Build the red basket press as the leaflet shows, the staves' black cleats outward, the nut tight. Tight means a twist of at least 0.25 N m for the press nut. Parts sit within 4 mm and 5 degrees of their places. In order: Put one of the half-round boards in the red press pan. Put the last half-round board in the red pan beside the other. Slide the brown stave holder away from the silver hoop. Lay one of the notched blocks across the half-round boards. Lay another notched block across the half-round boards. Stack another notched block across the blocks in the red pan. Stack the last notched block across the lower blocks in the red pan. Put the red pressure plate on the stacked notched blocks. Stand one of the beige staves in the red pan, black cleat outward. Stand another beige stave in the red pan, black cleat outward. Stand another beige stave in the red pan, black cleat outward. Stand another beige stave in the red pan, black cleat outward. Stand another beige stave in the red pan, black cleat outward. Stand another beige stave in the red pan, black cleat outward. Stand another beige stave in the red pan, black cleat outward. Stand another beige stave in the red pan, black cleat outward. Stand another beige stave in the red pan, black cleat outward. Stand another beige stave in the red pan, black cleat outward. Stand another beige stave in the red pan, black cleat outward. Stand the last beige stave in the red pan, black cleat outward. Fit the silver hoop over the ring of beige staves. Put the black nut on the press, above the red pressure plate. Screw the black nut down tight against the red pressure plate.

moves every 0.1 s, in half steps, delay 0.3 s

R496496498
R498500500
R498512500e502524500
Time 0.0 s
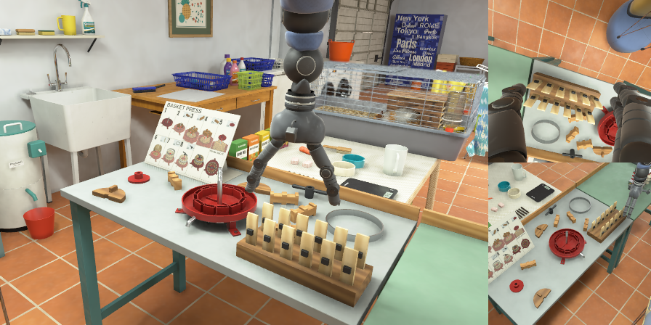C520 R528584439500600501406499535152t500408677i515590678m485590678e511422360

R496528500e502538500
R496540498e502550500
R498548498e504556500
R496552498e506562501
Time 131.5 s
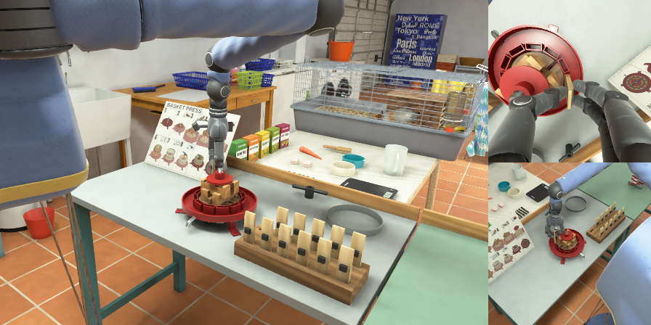C520 R480616560499600507483493598009t500484676i515515678m485515678e537489471

R509426473500476500500e512444465
R516450449500456500500t500498500i500502500e520454450
R522480428498438500500
R532502413498424500500
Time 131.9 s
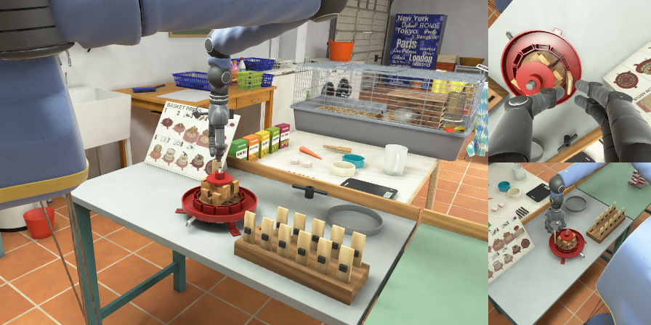C520 R480603558499600508477492597020t500478676i515520678m485521678e538482468

R532512405498418500500
R533516403498416502500e529488421
R533516403498414500500e525482422
R531516403498414500500e520484426
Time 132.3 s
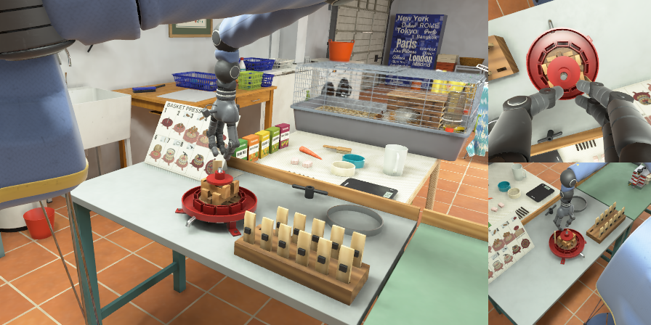C520 R486600542496600506436493576022t500477676i515521678m485521678e543474454

R531518401496414500500e520488426
R533516403498414500500e516488427
R532516405498416500500e514488429
R530516405498416500500e512490431
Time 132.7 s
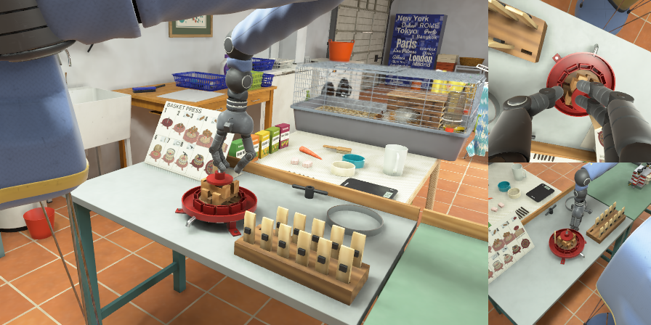C520 R494604521494600502403493524022t500477676i515522678m485521678e549471438

R530516405498416498500e512490427
R530518409498418498500e509494433
R525520414498426500500e512516427
R519522434498442500500e515540431
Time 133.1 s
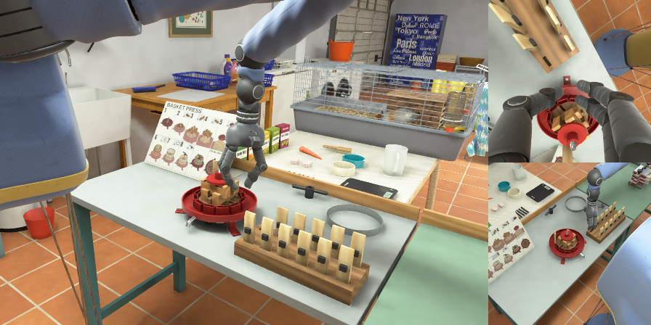C520 R501607500494600498407494463022t500477676i515522678m485521678e552468422

R515524451500458500500e509540451
R507518475498476498500e507524477
R499508492498490498500e503512494
R496502500e503506494
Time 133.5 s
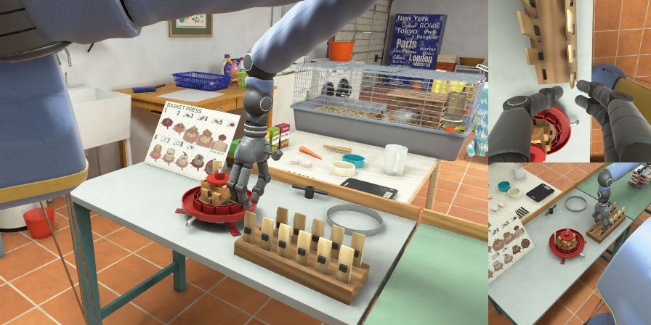C520 R507613484496600496436494423022t500477676i515522678m485521678e554470407

R498498502500500500500e501502494
hold
R498498500
hold
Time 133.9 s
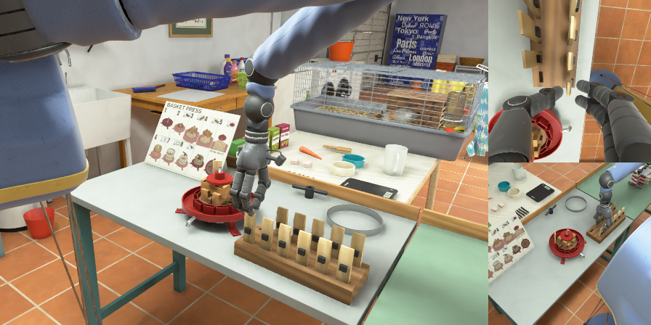C520 R508615481497600495442494419022t500477676i515522678m485521678e555473404

hold
hold
R494508499
R494518499
R494522499
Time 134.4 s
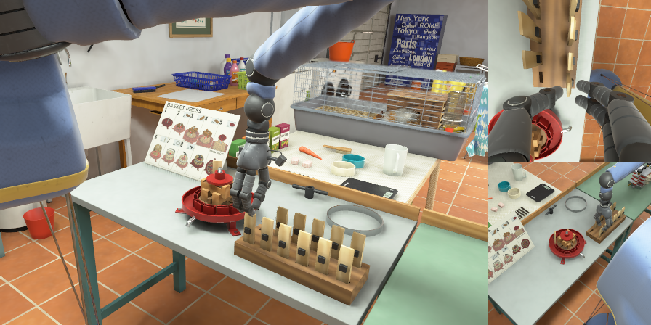C520 R508615481497600495442494419022t500477676i515522678m485521678e555473404

R496520500
R496524500e505538494
R498526500e508558481
R498524500e505548487
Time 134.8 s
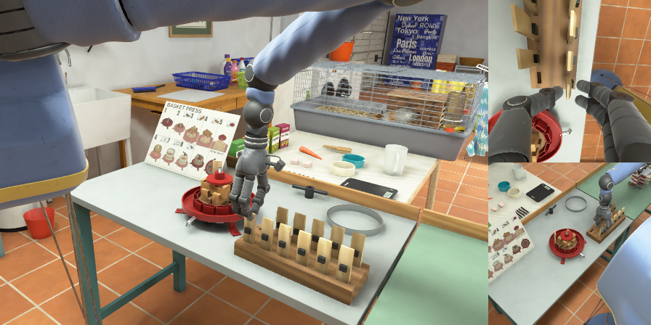C520 R508619481497600495442494419022t500477676i515522678m485521678e556476405

R498520500e502528496
R496510502e500514500
hold
hold
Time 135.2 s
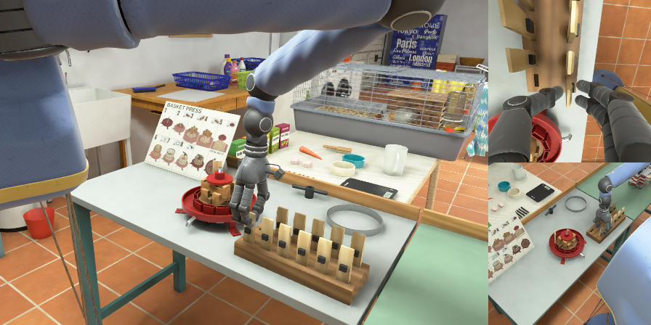C520 R508624481497600495442494419022t500477676i515522678m485521678e557484404

hold
Rt500503500i500496500m500497500
Rt500504500i500495500m500496500
hold
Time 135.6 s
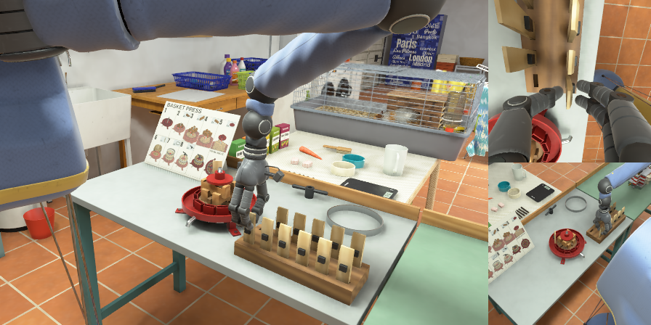C520 R508625481497600495442494419022t500477676i515522678m485521678e557486404

Rt500504500i500495500m500496500
Rt500504500i500495500m500496500
Rt500504500i500495500m500496500
Rt500504500i500495500m500496500
Rt500499500i500499500m500496500
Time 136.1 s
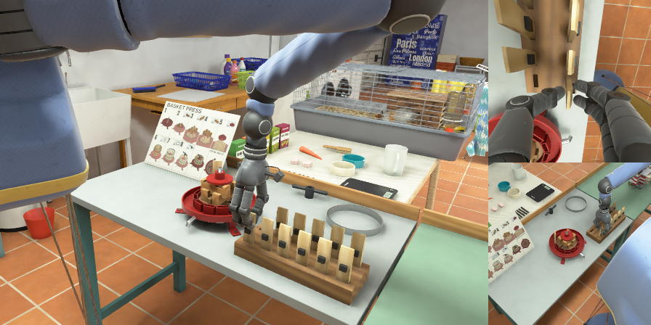C520 R508626481497600495442494419014t500481676i515517678m485518678e557486404

Rt500501500i500499500m500499500
Rt500511495i500491496m500493497
Rt500522490i500484493m500486494
Rt500528485i500478489m500480490
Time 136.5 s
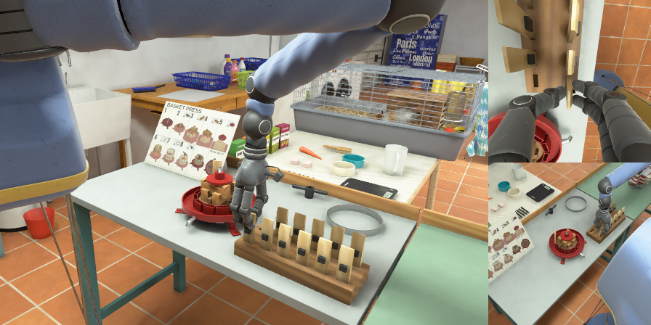C520 R508625481497600495442494419008t500484677i515513679m485514678e557486404

Rt500526486
R498494502m500480490
R498488502i500478490m500480491
R496468500
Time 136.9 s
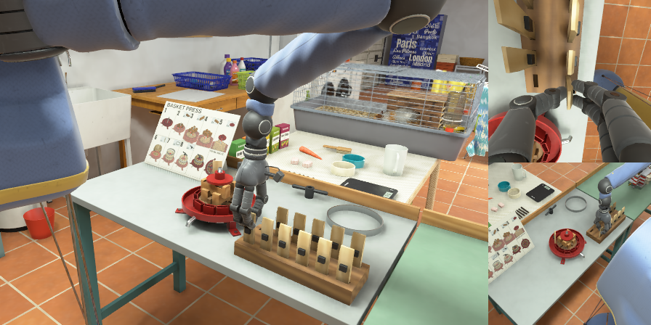C520 R508626481497600495442494419004t500486676i515512678m485513677e557486404

R496448502500502500500
R493424507500506500500
R490406517500510500500e493442491
R478410538498524500500e492444519
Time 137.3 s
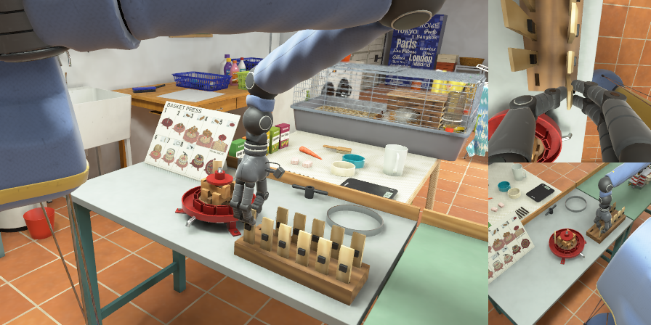C520 R508621481497600495442494419004t500486675i515512678m485513677e557484404

R469422561498542500500e491458543
R459438582498556500500e491474563
R453446596498566500500e490480577
R449454599498570502500e487488583
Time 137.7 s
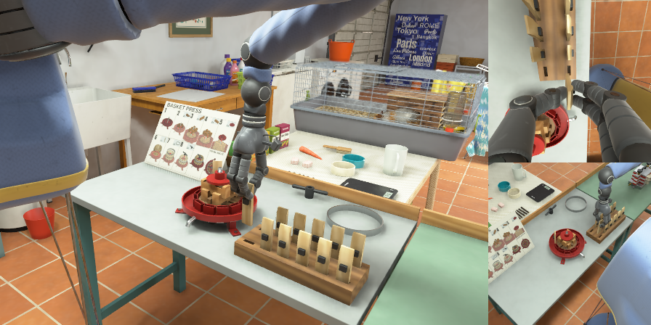C520 R505604486496600496432495427004t500486675i515512678m485513677e555473404

R449454601500572502500e485494579
R447454601500572500500e483494579
R447454601500572500500e479494580
R447458603502572502500e478496576
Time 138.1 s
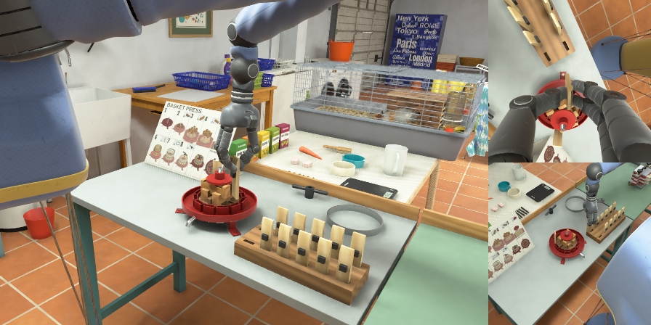C520 R495593506494600497406493468004t500486675i515512678m485513677e552468421

R447466601502572502500e476498576
R447478603502574500500e465480585
R447490603502574500500e460486588
R451510595502568500500e467518583
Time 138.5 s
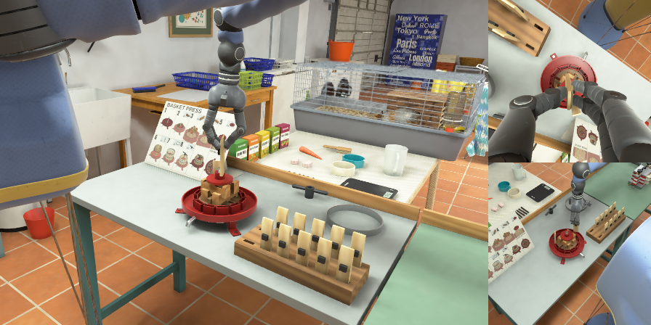C520 R484584528492600500402492520004t500486675i515512678m485513677e547465439

R457532580502558502500e479542568
R470562555502540500500
R483582528502522500500
R493586511502510500500
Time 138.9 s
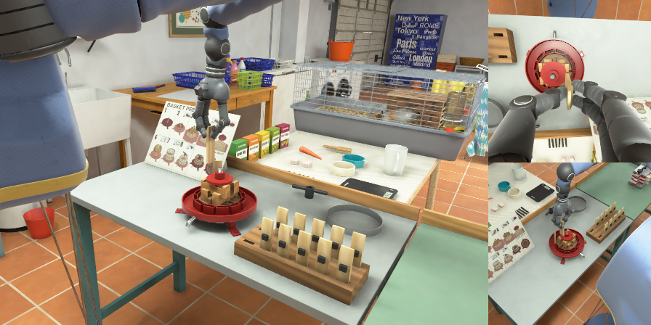C520 R474584549493600504425492565004t500486675i515512678m485513677e539464458

R498572502
R498546498
R496522498e502514500
R496506500
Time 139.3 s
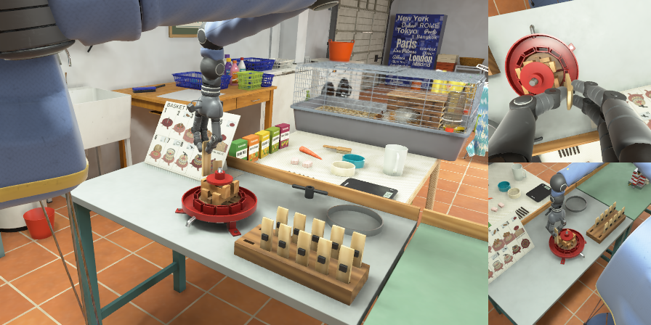C520 R471601555493600505436491576004t500486675i515512678m485513677e537476468

hold
hold
hold
hold
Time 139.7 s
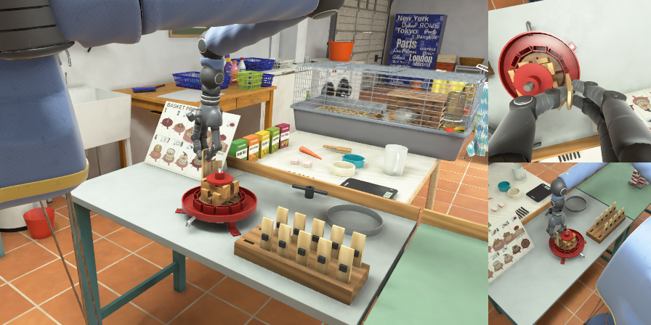C520 R471605555493600506435491576004t500486675i515512678m485513677e537481469

R498498500
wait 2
R496500500500504498500
R496504500500506498500
R496512500
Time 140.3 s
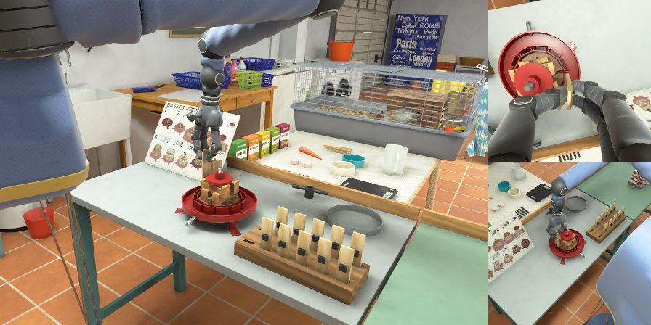C520 R471605555493600506435491576004t500486675i515512678m485513677e537481469

R498518500
R498524500
R496526500
R496516500
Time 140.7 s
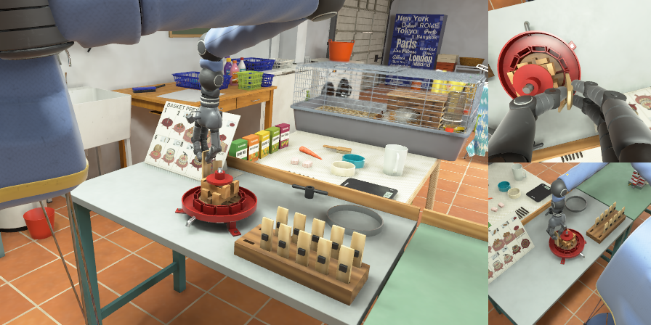C520 R471607555494600506437491578004t500486675i515512678m485513677e537482469

hold
hold
hold
R498510500
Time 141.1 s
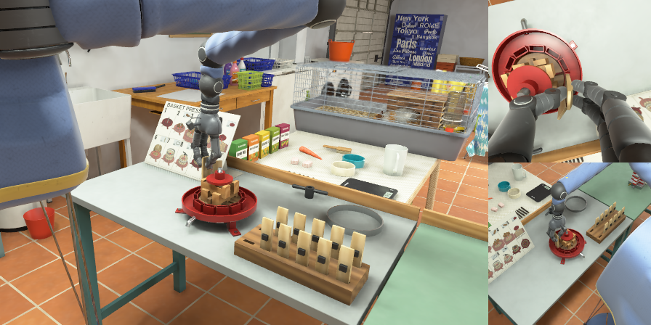C520 R471612555494600506437491577004t500486675i515512678m485513677e537486470

R498520500
R498522500
R496518502
R496510500
hold
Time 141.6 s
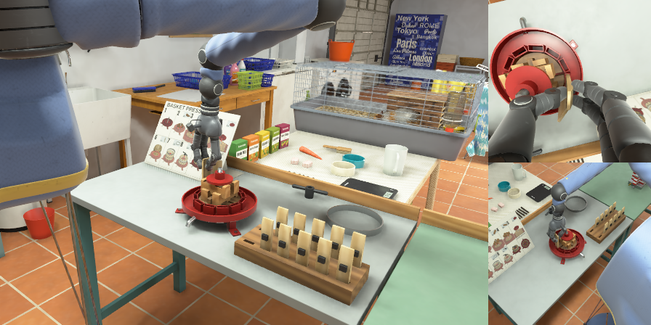C520 R471614554494600506437491578004t500486675i515512678m485513677e537487470

hold
hold
R496496502t500513495i500489496m500489496
R496494504t500500501i500499500m500499500
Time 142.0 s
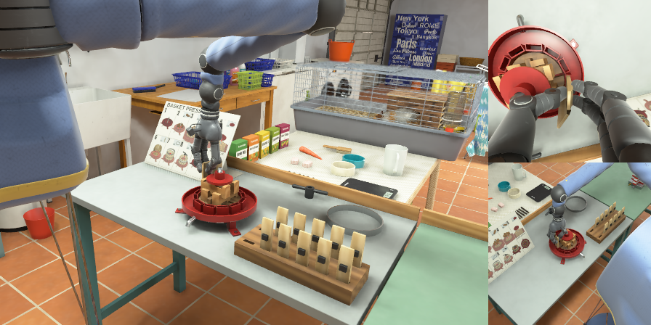C520 R471617554494600506437491578004t500486675i515512678m485513677e537489470

R496488504t500498500i500501500m500501500e500490500
R496478502t500498500i500503500m500503500e500484498
R496454500t500497499i500504499m500504499e501468494
R500432496500496500500t500494500i500508500m500506500
R512420485500488500500t500494500i500507500
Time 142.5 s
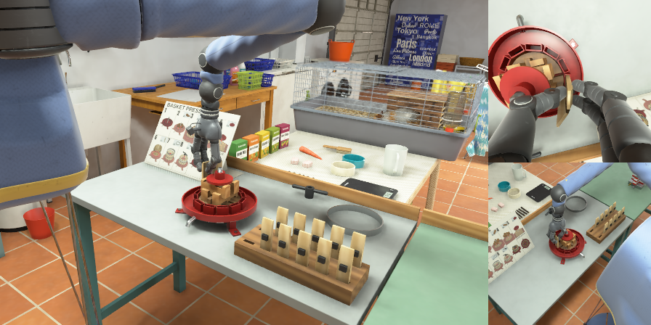C520 R471616555494600506437491578007t500484677i515513678m485514678e537488470

R526428469498476500500t500496500
R548454447498458500500m500502500
R564486428498442500500e532468423
R576508416498432500500m500501500e533476417
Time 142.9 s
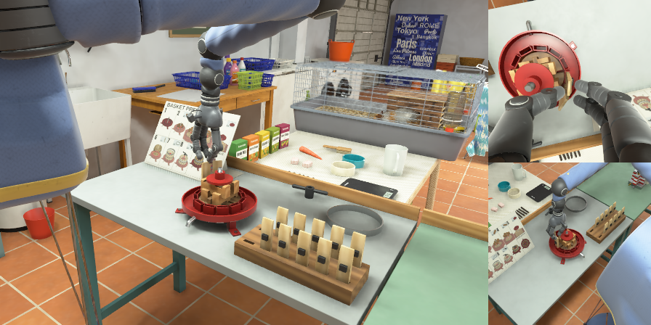C520 R472604553494600506434491575018t500479676i515520678m485519678e538479467

R580516412498428500500t500500501e531480415
R580520408498424500500e530484413
R580520408498424498500e525486416
R578518408500426498500e521486416
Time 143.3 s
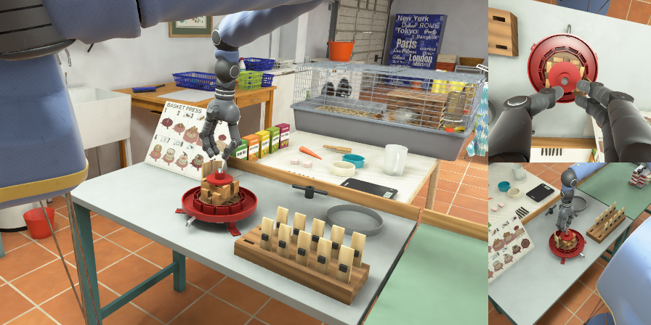C520 R485599539492600503411492545021t500477676i515522678m485521678e544471452

R578520410500426498500e517486421
R580518408500426498500e515486419
R580518410500426498500e513490419
R578522410500426498500e515508413
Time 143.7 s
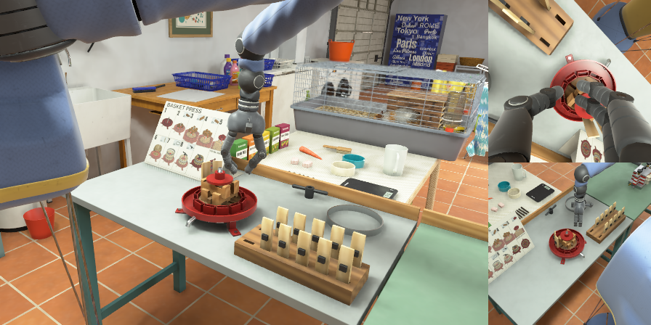C520 R503604520492600499401492491022t500477677i515522678m485521678e549468433

R574524415498432498500e518530411
R560526430498444498500e514532429
R542526450500460498500e510536447
R521518474500478498500e507538469
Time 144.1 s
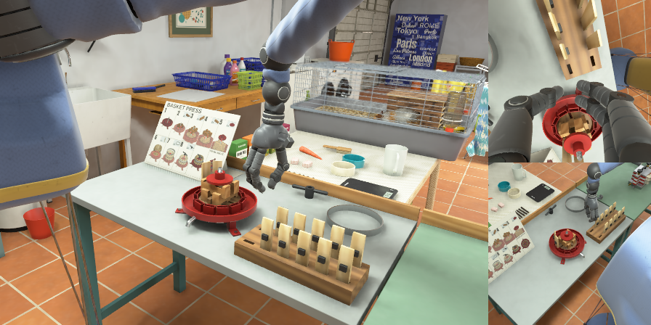C520 R520608501495600497419494441022t500477677i515522678m485521678e553466415

R505512490498490498500e508536483
hold
hold
hold
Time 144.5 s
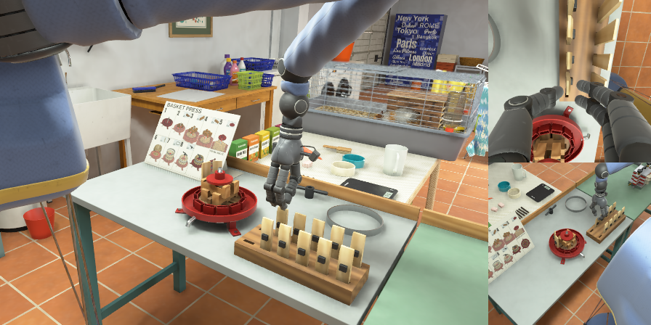C520 R531614489496600496441494419022t500477677i515522678m485521678e555473403

hold
hold
hold
hold
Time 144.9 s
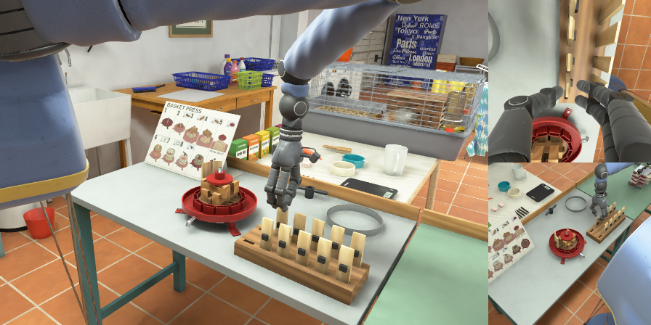C520 R531615489497600495442494419022t500477677i515522678m485521678e555475402

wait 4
R496506502
R496516504
R496522504
R498522504
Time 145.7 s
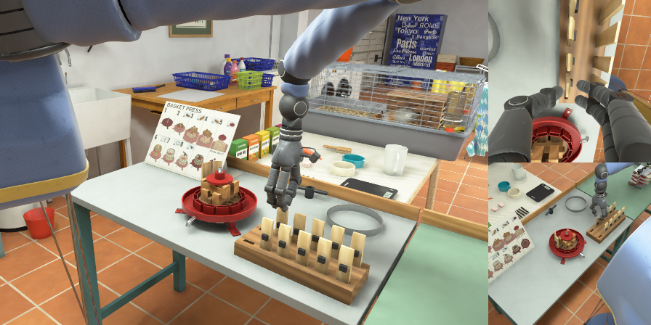C520 R531615489497600495442494419022t500477677i515522678m485521678e555475402

R496524500
R496524500
R498522500
R498518500
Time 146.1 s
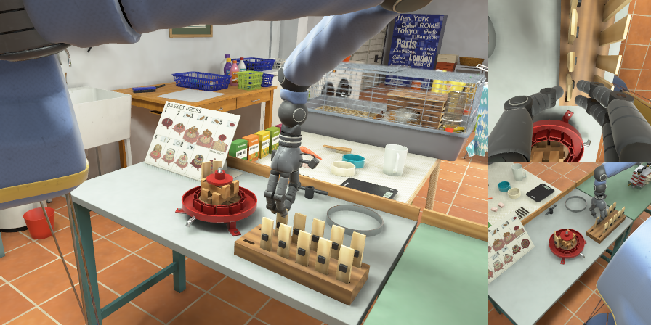C520 R531620490497600495442494419022t500477677i515522678m485521678e556478404

R496510500
hold
hold
hold
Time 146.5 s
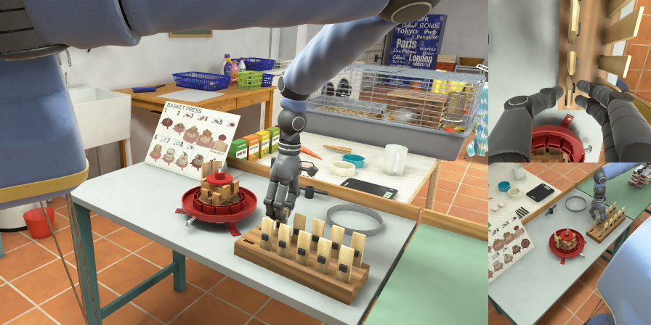C520 R531625490497600495442494419022t500477677i515522678m485521678e556482405

Rt500506500i500495500m500496501
hold
Rt500506500i500495500m500495500
Rt500506500i500495500m500494500
Rt500506500i500495500m500494500
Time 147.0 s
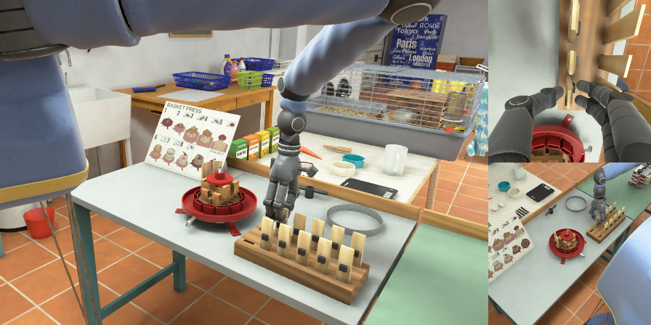C520 R531625490497600495442494419018t500480677i515520678m485520678e556482405

Rt500506500i500495500m500494500
Rt500506497i500496498m500496498
Rt500516492i500488495m500488494
Rt500525486i500480491m500480490
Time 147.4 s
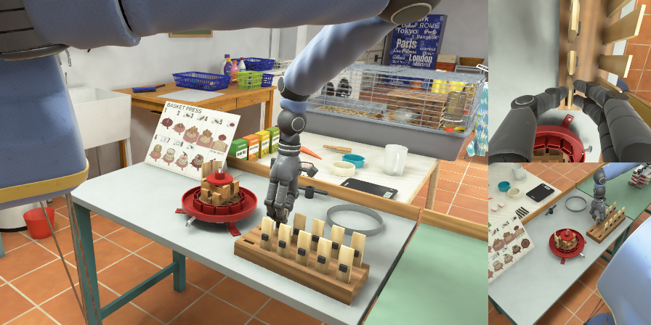C520 R531625490497600495442494419007t500486678i515515679m485515679e556482405

Rt500528484i500478490m500478489
R498496502i500478490m500478490
R498492502
R498478502t500527485
R496458500e497474490
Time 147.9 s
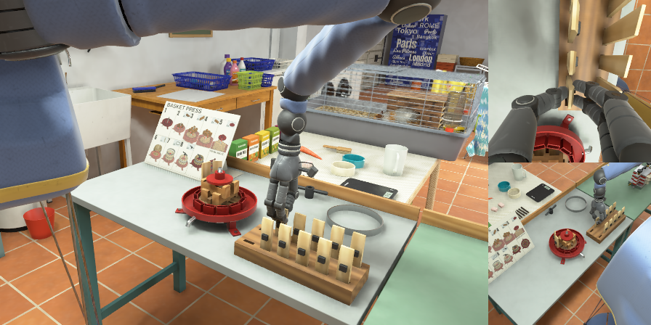C520 R531625490497600495442494419004t500488676i515514678m485514678e556482405

R494434503500504500500e496460485
R487412511500506500500e493452487
R469408523500514500500e492454503
R449418543498526500500e493464527
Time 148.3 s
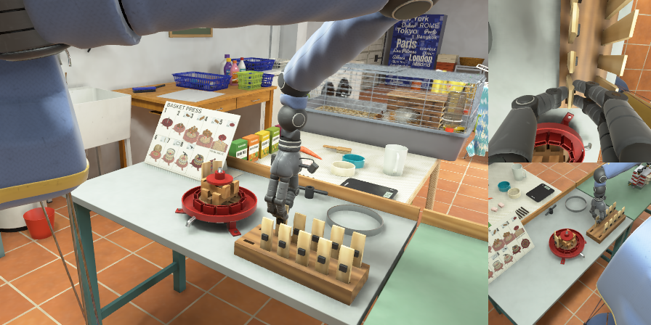C520 R531621490497600495442494419004t500488676i515514678m485514678e556479404

R431436559498538502500e492478551
R420448572498546502500e490486569
R413454575498548502500e487490579
R409458577498548502500e487494579
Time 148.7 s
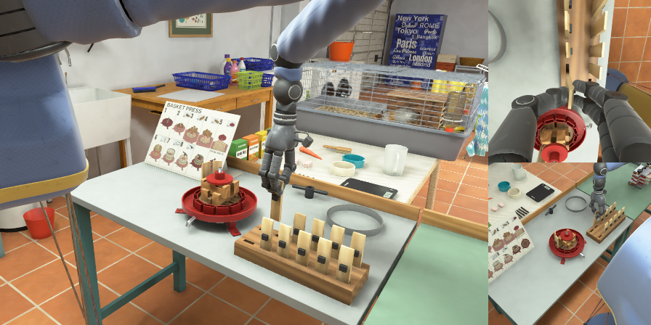C520 R525603495497600496433495426004t500488676i515514678m485514678e554469406

R409458577500550500500e486496577
R409456577500552500500e484496577
R411458575500550502500e480496576
R409460577500550502500e477498578
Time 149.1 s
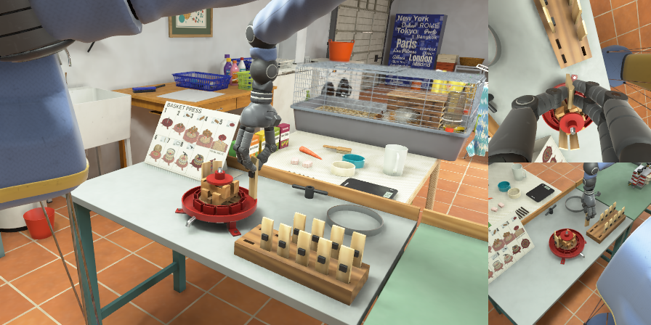C520 R508594510494600496412493452004t500488676i515514678m485514678e552466422

R409468577502550502500e476502576
R407476578502552502500
R411494575500550502500
R420516568500544502500
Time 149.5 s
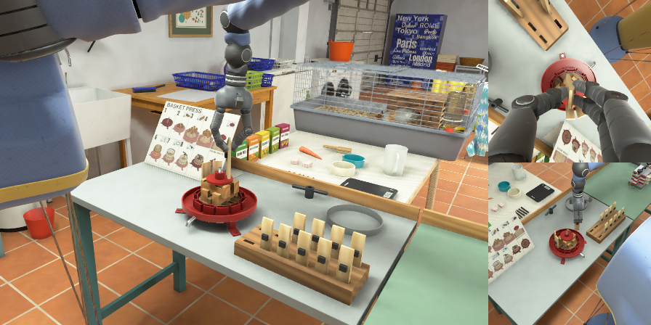C520 R489585526493600498401493488004t500488676i515514678m485514678e546464440

R438544552502534502500
R460572532502522500500e491560543
R480584514502512500500e495560530
R492582503
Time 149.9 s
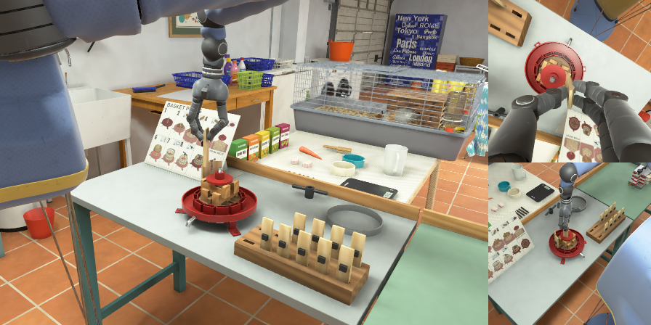C520 R470584541491600500403492523004t500488676i515514678m485514678e540468458

R498560500
R496536498
R496512502
R496502500
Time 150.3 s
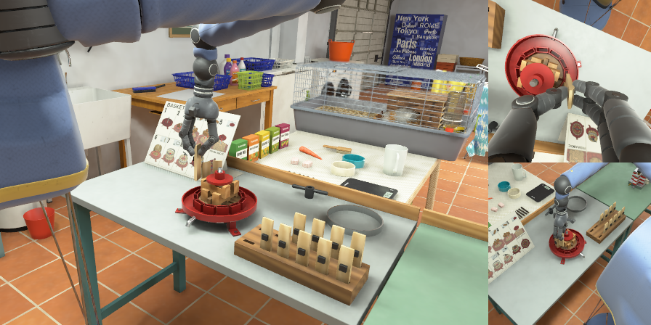C520 R465600546491600502406491534004t500488676i515514678m485514678e538479466

hold
hold
hold
hold
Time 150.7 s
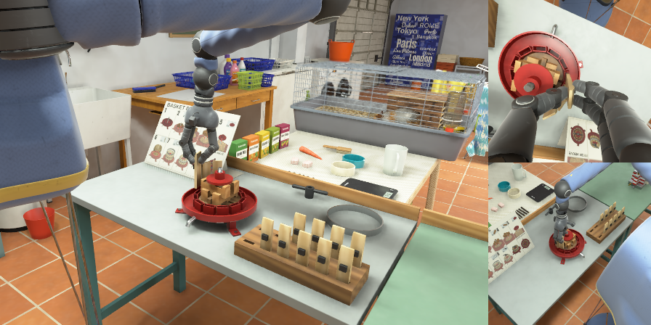C520 R465605546491600502406491534004t500488676i515514678m485514678e538483467

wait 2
R498500500
R498506500
R498512500
R498518502
R498524502
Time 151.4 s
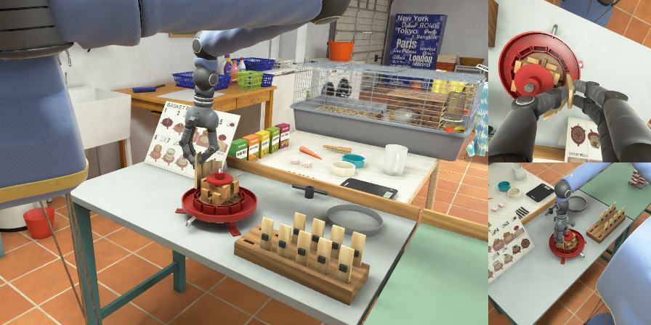C520 R465606546491600502406491534004t500488676i515514678m485514678e538483467

R498524500
R498514500
hold
hold
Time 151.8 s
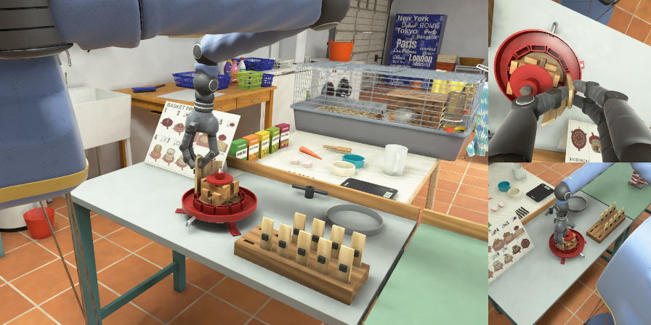C520 R465610546491600502406491533004t500488676i515514678m485514678e538487467

R496498500
R496500500t500526486i500477489m500478490
R498510500
R498518502
R498522502e495512508
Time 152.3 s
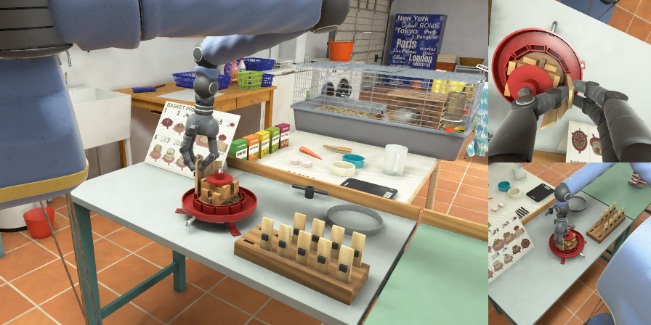C520 R465612546491600502406491534004t500488676i515514678m485514678e539488467

R498518502
R496508500
hold
hold
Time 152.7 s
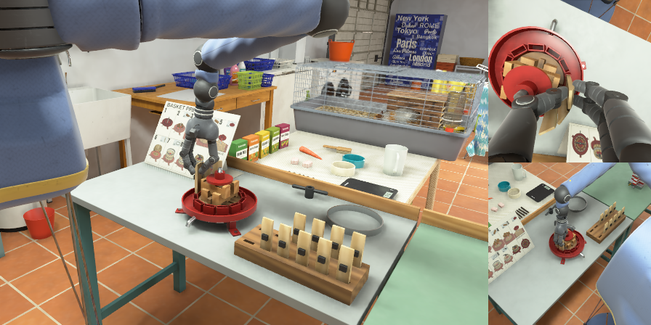C520 R465615546491600502406491534004t500488676i515514678m485514678e538490468

R498500500
Rt500520490i500483493m500483493
R496498502t500507497i500494498m500494498
R494496501t500499500i500501500m500501500
